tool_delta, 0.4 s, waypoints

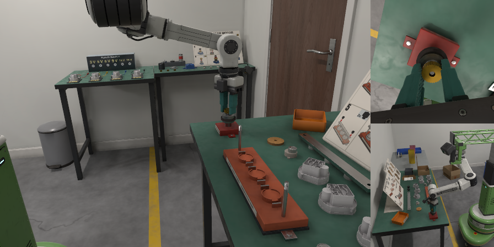R 142 326 969, 0 100 0, 66 0 -75, 29. Base. Camera 411, -2 36 93, 100 4 0

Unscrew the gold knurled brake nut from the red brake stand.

R499500500500500395471 B500500500
